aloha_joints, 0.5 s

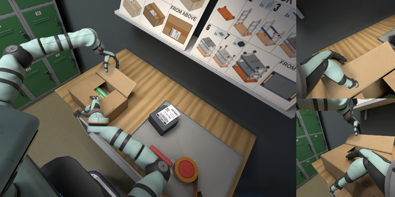R joints 75 15 -70 106 40 -60 128, 378 234 119, -23 74 -63, 94 33 3, 81, tips 13 -10 103, 18 90 104, 4 91 105. L joints 81 71 -66 73 127 -73 47, 616 303 159, -25 -42 -87, -96 2 27, 64, tips 13 -1 105, 17 -78 106, 3 -78 105. Torso joints 212. Base. Camera 214 -205 793, 50 30 -82, 64 -76 11
[1.417, 1.238, -1.153, 1.267, 2.210, -1.267, 0.816, 0.80, 0.013, -0.001, 0.105, 0.017, -0.078, 0.106, 0.003, -0.078, 0.105, 1.302, 0.267, -1.230, 1.844, 0.705, -1.043, 2.227, 1.00, 0.013, -0.010, 0.103, 0.018, 0.090, 0.104, 0.004, 0.091, 0.105, 0.212, 0.000, 0.000, 0.000]

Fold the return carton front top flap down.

[1.389, 1.430, -1.131, 1.561, 2.200, -1.232, 0.931, 0.81, 0.013, -0.001, 0.105, 0.017, -0.078, 0.106, 0.003, -0.079, 0.105, 1.302, 0.265, -1.236, 1.834, 0.738, -1.059, 2.239, 0.91, 0.013, -0.010, 0.104, 0.018, 0.089, 0.105, -0.011, 0.082, 0.106, 0.211, 0.000, 0.000, 0.000]
